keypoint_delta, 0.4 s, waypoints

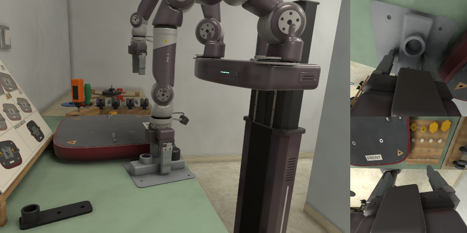R -166 82 1228, 0 100 0, -40 0 91, 94. L -32 334 759, 0 100 0, -44 0 90, 73. Base. Camera 1156, 1 23 97, 100 -4 0

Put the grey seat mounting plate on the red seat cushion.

R500500500500500499500500499 L500501499514499471484499531 B500500500
